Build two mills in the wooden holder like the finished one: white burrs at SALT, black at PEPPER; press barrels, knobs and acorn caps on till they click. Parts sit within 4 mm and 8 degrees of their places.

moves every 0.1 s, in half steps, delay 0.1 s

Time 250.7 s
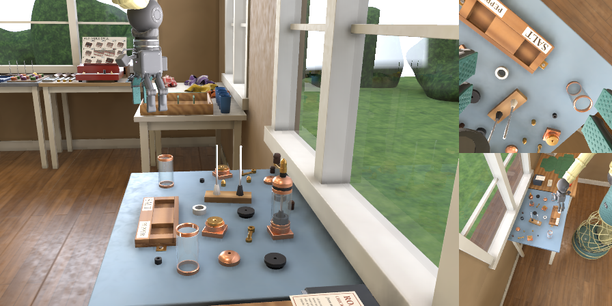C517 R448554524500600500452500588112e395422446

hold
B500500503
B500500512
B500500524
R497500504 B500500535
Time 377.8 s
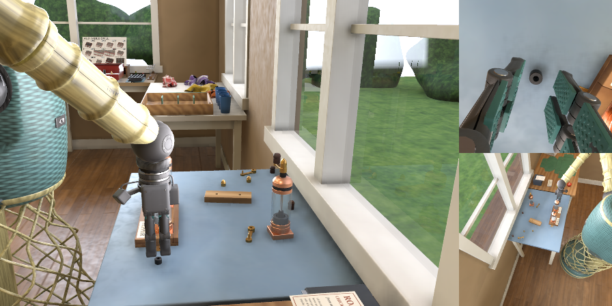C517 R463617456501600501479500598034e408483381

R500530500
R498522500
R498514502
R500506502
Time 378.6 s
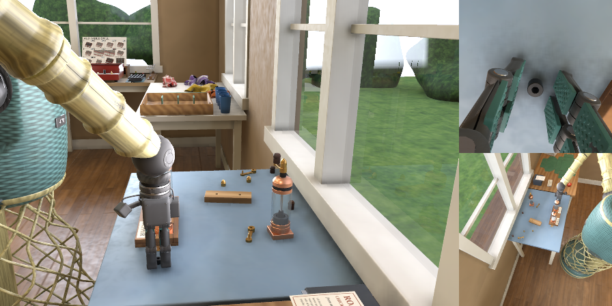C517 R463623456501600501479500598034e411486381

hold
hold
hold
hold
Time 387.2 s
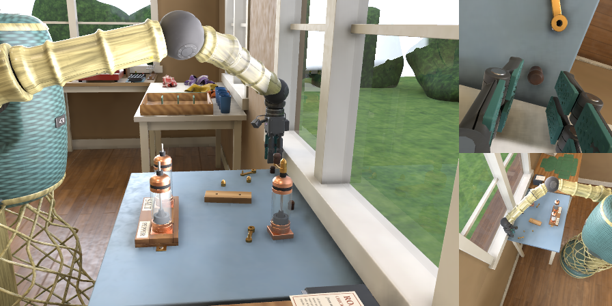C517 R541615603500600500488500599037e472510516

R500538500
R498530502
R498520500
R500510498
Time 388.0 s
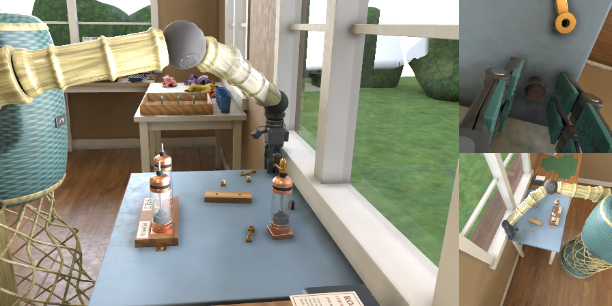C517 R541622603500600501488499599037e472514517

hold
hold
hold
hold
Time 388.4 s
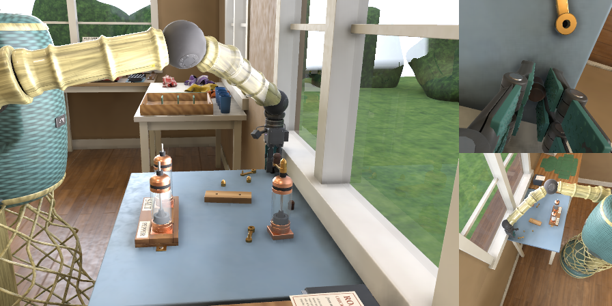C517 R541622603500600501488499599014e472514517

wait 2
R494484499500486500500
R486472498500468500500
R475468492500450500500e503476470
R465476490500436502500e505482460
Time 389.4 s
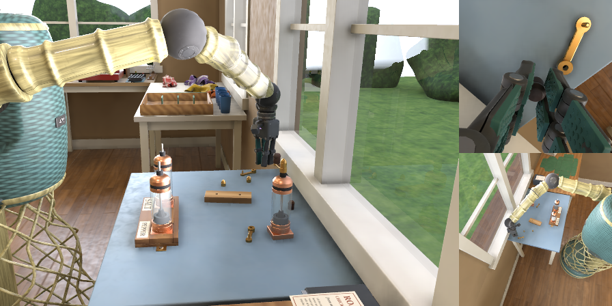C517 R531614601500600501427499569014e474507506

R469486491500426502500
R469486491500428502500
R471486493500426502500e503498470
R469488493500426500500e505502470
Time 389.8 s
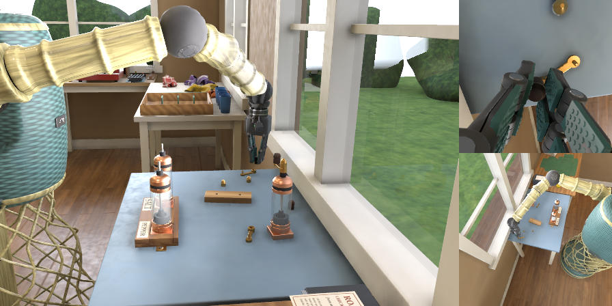C517 R525611599500600500402500520014e474506500

R469488491500428500500e503500468
R467490491500428502500e503500472
R467498493500432502500e504506476
R469510493500436500500e504510476
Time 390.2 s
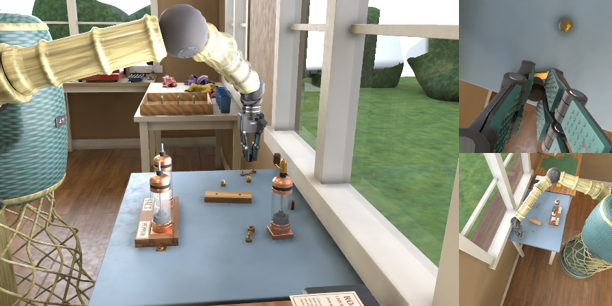C517 R518608597500600500406500467014e475506493

R477522494500446500500e507520485
R488528496500458502500
R496520499500476502500
hold
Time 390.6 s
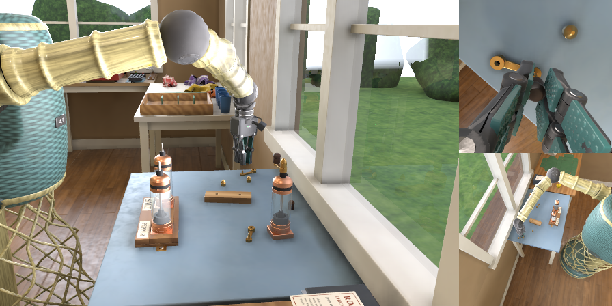C517 R514613596499600500424499435014e476510491

hold
hold
R500514500
R500526500
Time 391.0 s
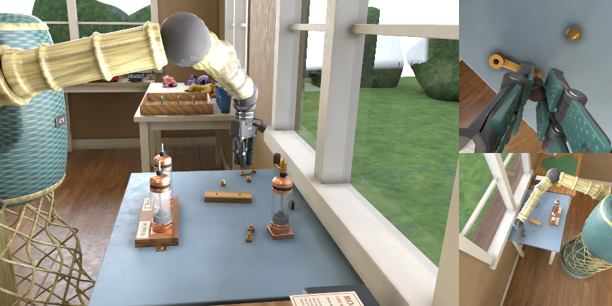C517 R514613596499600500425499434014e476511492

R500530500
R500524500
R500520500
R500514500
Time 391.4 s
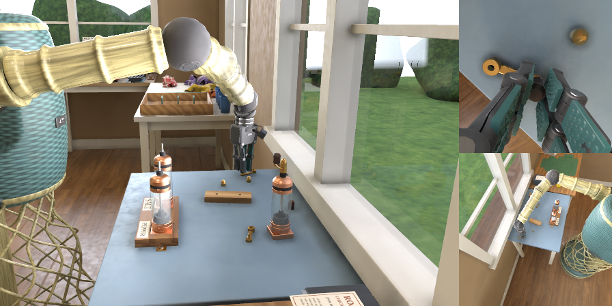C517 R514620596499600500425499434014e477513493

R498514500
R498520500
hold
R500518500
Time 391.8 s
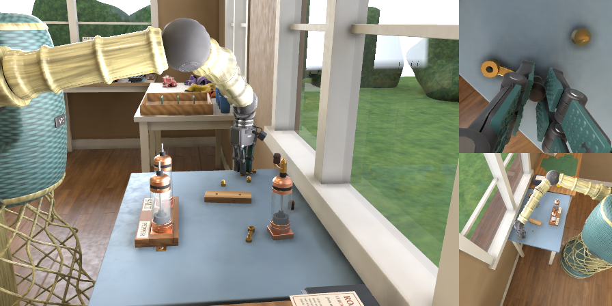C517 R514620596500600500425500434014e477513493

Re502516498
hold
hold
R500502500
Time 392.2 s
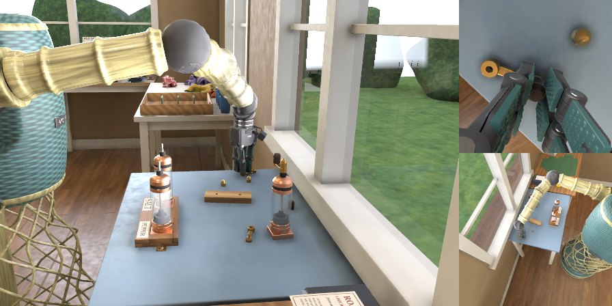C517 R514620596500600500425500434014e477514493

R500488500500500500500
R500474500
R498466500
R498476500
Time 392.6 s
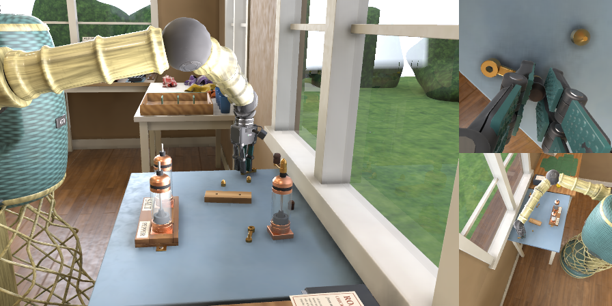C517 R514617596500600500425500434014e476511492

hold
hold
hold
hold
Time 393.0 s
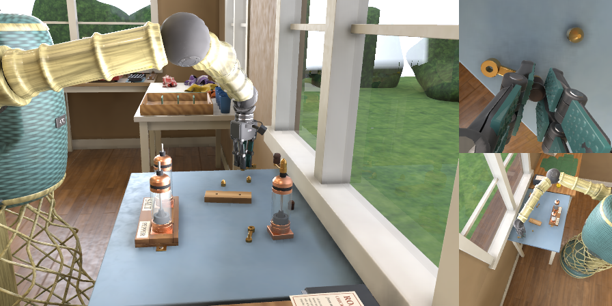C517 R514615596499600500425500434014e476510492

R500500502
R500500502
hold
hold
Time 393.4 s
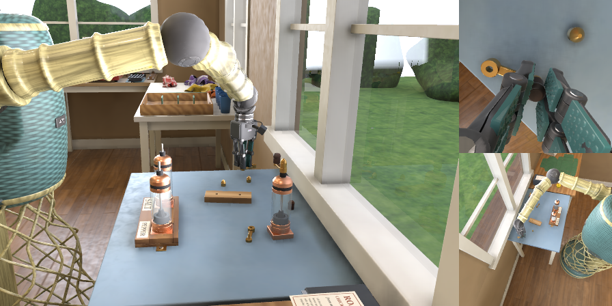C517 R514615596499600500425500434014e476510492

R497482495500498500500e500496488
R492466489500494500500
R479454468500490500500
R464448449500486500500
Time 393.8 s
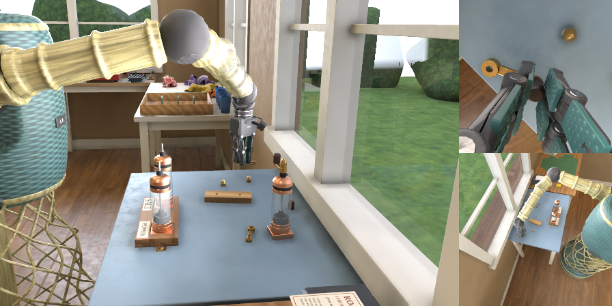C517 R512609593500600500427500431014e475506487

R456444434500480500500e487452421
R450446425500476502500e484458412
R446452420500472502500e480462410
R447454418500470502500e476464409
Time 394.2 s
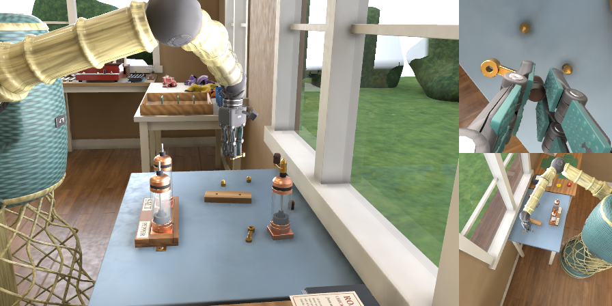C517 R501598578501600501440501420014e472496469

R445456418498468502500e473466408
R445456418498468502500e470470410
R445456418500466502500e466474409
R445454418500466502500e462476409
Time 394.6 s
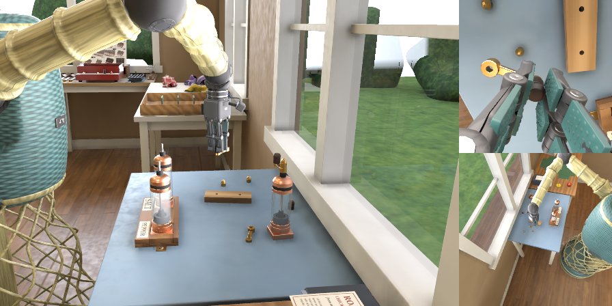C517 R490588560501600501461501408014e465489449

R445456418498466500500e460480410
R445456418498466500500e456482410
R444456420500466502500e452484411
R447456418500466502500e448488410
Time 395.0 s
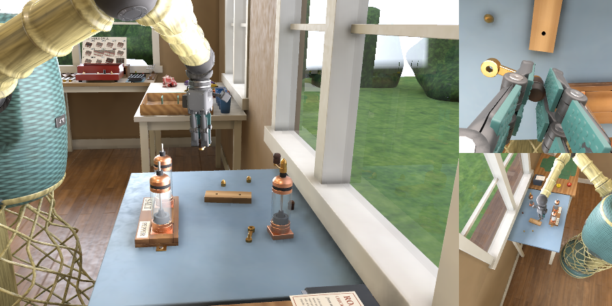C517 R478579542502600501485501401014e455485430

R445456418498468502500e444492410
R445456418498470502500e439494413
R445458418498472502500e435496412
R446462420498476502500e435500414
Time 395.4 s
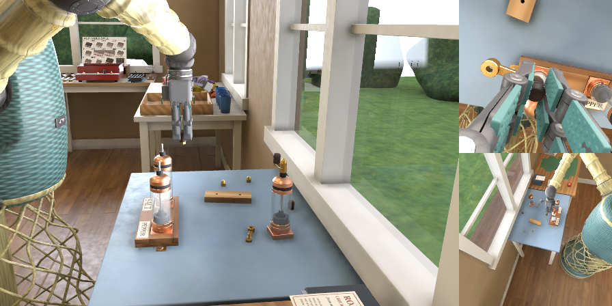C517 R466570525502600500508500400014e442484410

R451472429500482502500e439506425
R459482441500486502500e447510439
R472498461498490500500
R485508477498494500500
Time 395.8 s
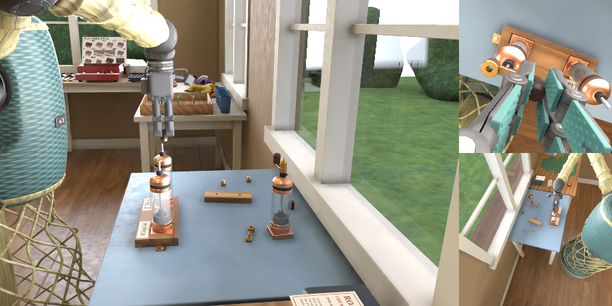C517 R458566512502600500519500402014e431486397

R493508491
hold
hold
hold
R502512502
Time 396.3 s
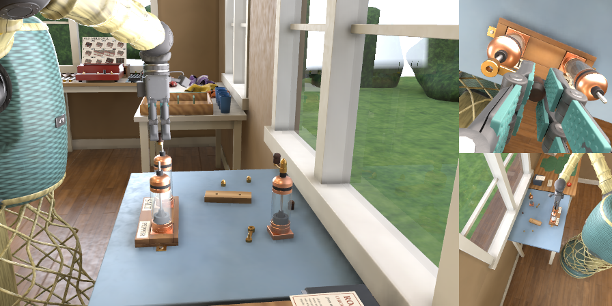C517 R457567511502600500520499402014e430486396

R502526502
R500534500
R500534500
R500528502e510518500
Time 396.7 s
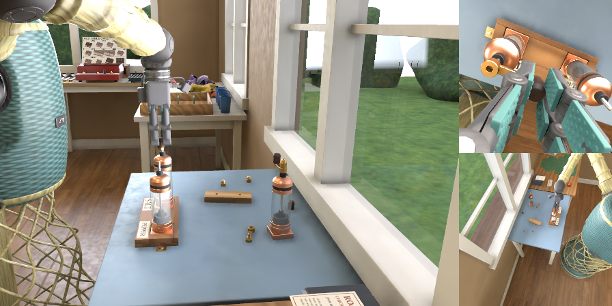C517 R457573511502600500520500402014e432488396

R500520502
R500510502
hold
R498502500
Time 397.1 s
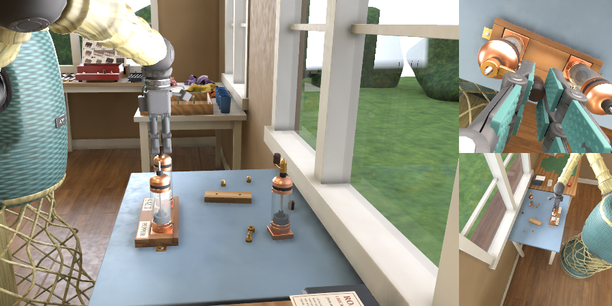C517 R457576511502600500520500402014e433490396

hold
hold
R500502500500500500524
hold
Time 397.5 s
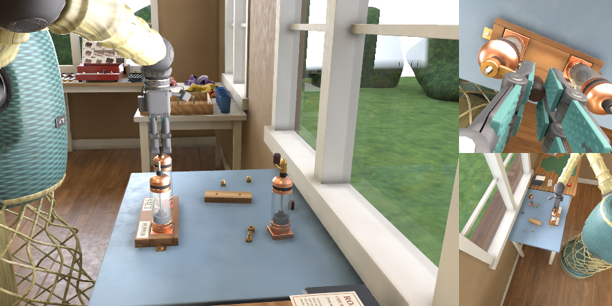C517 R457576511502600501520500402015e433490396

hold
hold
R500496502
R500480502
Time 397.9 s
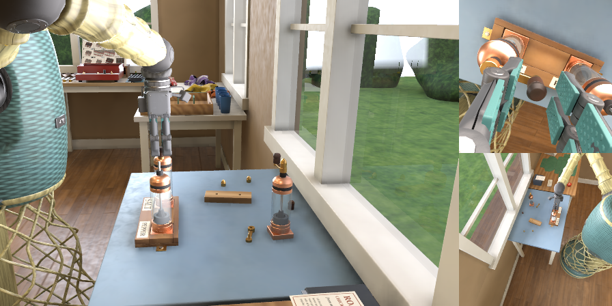C517 R457577511502600501520500402039e433490396

R502460502500504502500
R508450503500516502500
R517454505500530500500e491476505
R533470507500544500500e502482512
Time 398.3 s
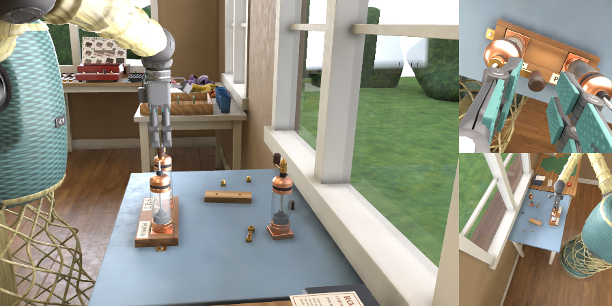C517 R458568511501600500512500401039e431485396

R547488510500554500500e511484520
R557506511500562500500e518486527
R557516511500568500500e520490528
R553520511500570500500e520490528
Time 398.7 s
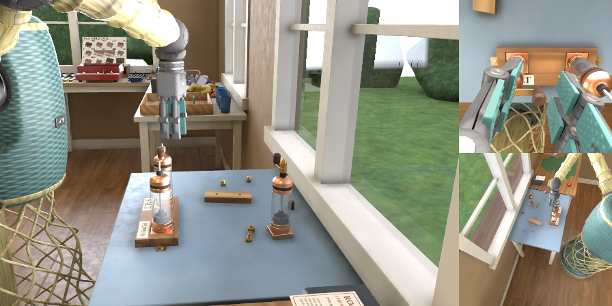C517 R468567513501600500470501405039e434483402

R549520508500572500500e518490527
R547520510500572498500e518490527
R545522509500572498500e518490527
R543522509500572500500e518490527
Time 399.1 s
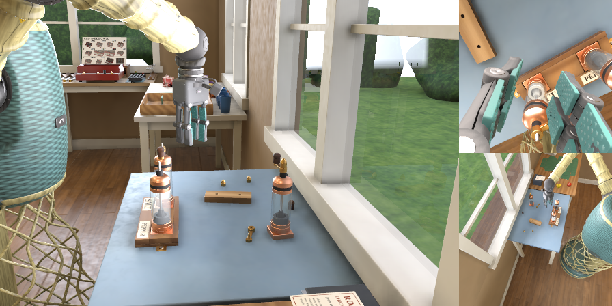C517 R479571515501600500425501433039e438480408

R543522507500574500500e516490527
R541522509500574498500e516490529
R541522509500574498500e516490529
R541522509500572500500e517490531
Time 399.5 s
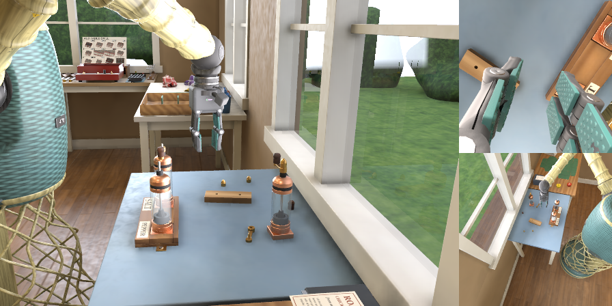C517 R488576517501600500402501482039e442479414

R543522509502574500500e517490531
R543522509500574498500e517490533
R543522507500572498500e517490535
R543522509500572500500e518492537
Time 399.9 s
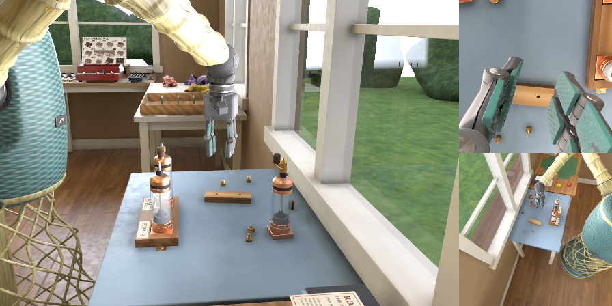C517 R498581519501600501407500536039e446477422

R545522509500572500500e518494537
R549524510500572498500e520496540
R551526508500572498500e521496542
R553528511500572500500e525500547
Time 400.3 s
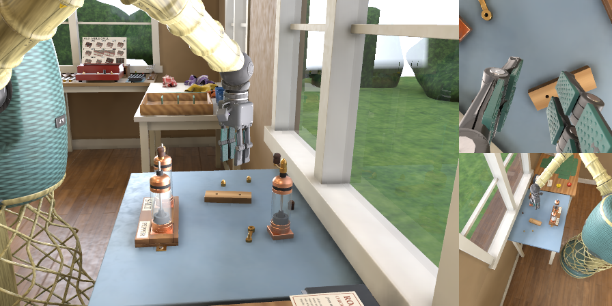C517 R508586521501600501439500579039e450476430

R559530512500568500500e526506549
R571536514500560498500e532516552
R581542515500546498500e538530553
R588548519500526500500e546548552
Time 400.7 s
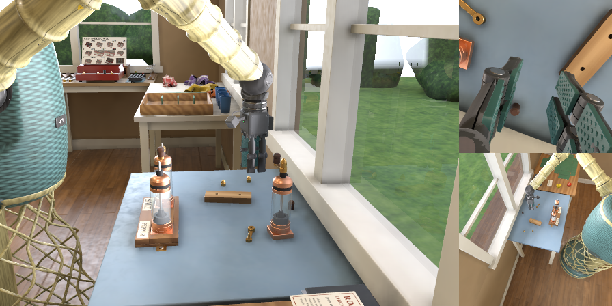C517 R522594523501600501482499598039e458480441

R592552519e547562548
R587556516e543566544
R573556514
R551546510
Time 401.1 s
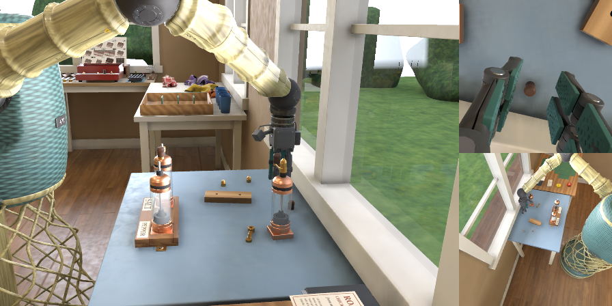C517 R541605527500600501490499600039e467493452

R527536507
R510518502
hold
hold
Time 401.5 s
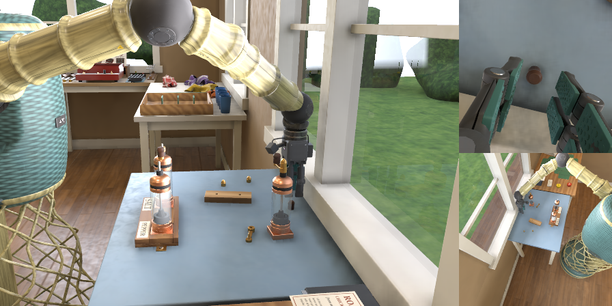C517 R546612528500600501490499599039e469497454

hold
R500514500
R500530500
R500540500e510526504
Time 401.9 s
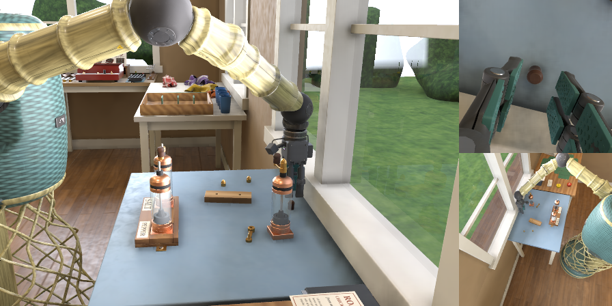C517 R546613528501600501489499599039e470499455

R502536502e508524501
R500528502
R498520500
R498510500
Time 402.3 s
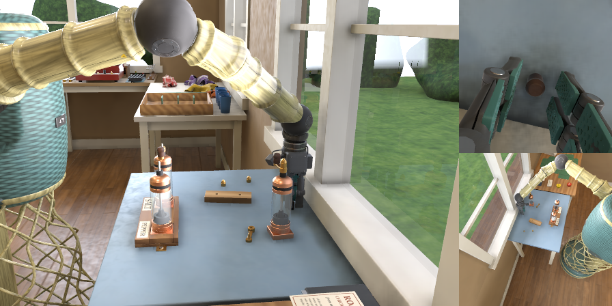C517 R547621528500600501489499599039e471503455

hold
hold
R500498502500500500461
hold
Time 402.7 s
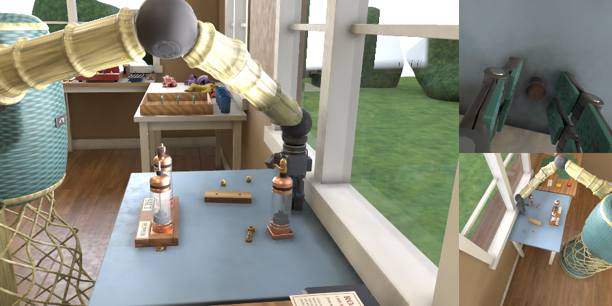C517 R546621528501600501489499599038e472503455

hold
hold
hold
hold
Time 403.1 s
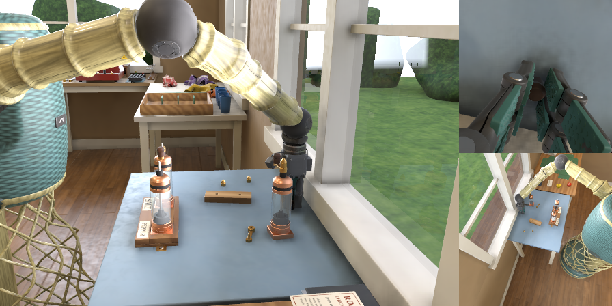C517 R546621528501600501489499599015e472503455

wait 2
R494484501500502500500
R486466500500504500500
R464448498500508500500e481454483
R441440498500514500500e472438475
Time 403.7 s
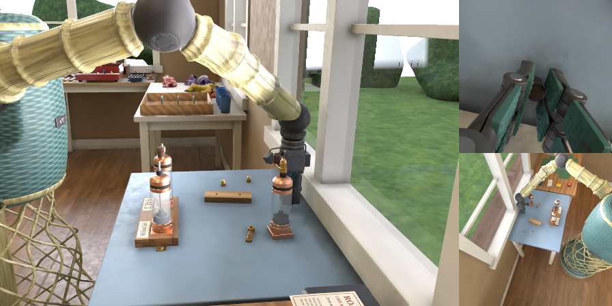C517 R543615528501600501492499600015e469497454

R426436496500518500500e464428472
R416436494500520502500e460424471
R412438492500524502500e456426470
R413436486500526502500
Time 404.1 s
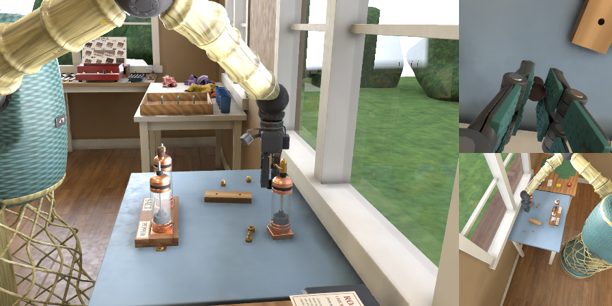C517 R526602527502600501508499600015e460480447

R419434476500526502500
R426430468500528502500e442432460
R440430456499530504500
R459430443500530502500
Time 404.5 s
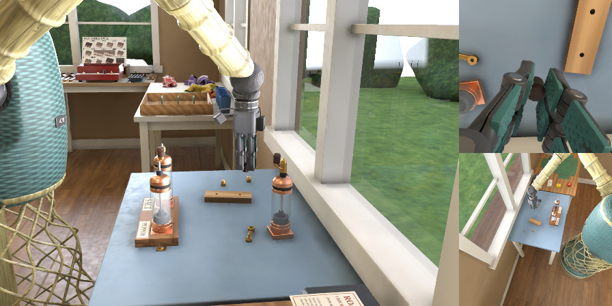C517 R510587520502600500528499596015e448465439

R479432432500530502500e438460443
R493434422500530502500
R506442416500530502500
R516452415500528502500e455486452
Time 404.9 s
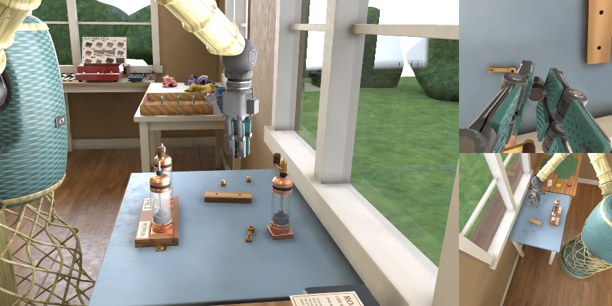C517 R507574504501600501548499588015e435457428

R516476426500524502500e470498459
R517502436498520500500e484506471
R517530444498520500500
R516552454500520500500
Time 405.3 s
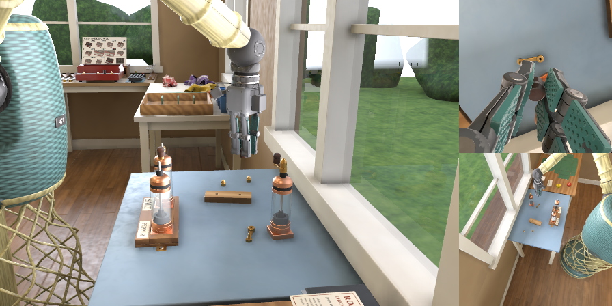C517 R511573489501600501562499579015e430459420

R512576462500522500500e523524498
R509594469498524500500e532530505
R507602481498524498500e538532514
R504602488500520498500e539534519
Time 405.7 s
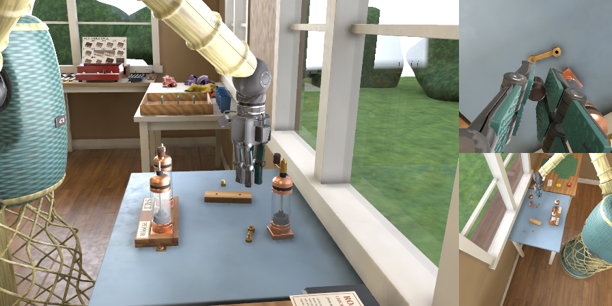C517 R513592482500600500574500567015e437465421

R501588494500516498500e538530518
R501576496500514500500e534528516
R500562498500510500500e528524517
R500552500500508500500e522522514
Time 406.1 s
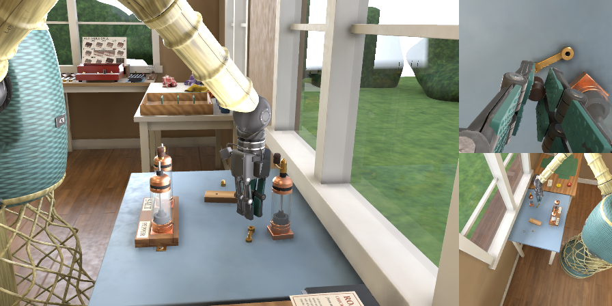C517 R514609481500600501581500559015e444471425

R500528500e513512508
R498510500e504504501
hold
hold
